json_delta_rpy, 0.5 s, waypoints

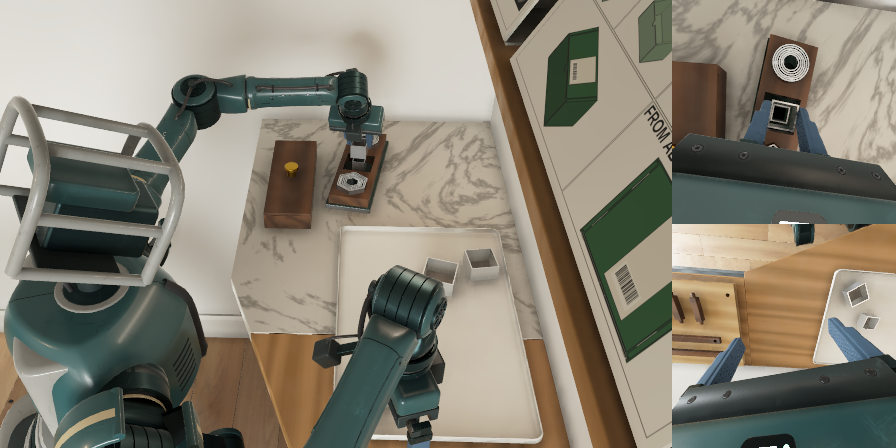R 370 -300 247, 0 0 -100, 0 100 0, 110. L 575 502 96, 23 43 -87, 89 -45 1, 33. Base. Camera 162 -763 986, 21 73 -65, 96 -27 0

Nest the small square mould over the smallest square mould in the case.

{"right": {"position": {"x": -0.7, "y": -0.5, "z": -0.3}}, "left": {"position": {"x": 0.0, "y": 0.0, "z": -6.0}, "grip": 0.23}, "base": {"forward": -0.5, "left": 0.4, "turn_left": 0.0}}
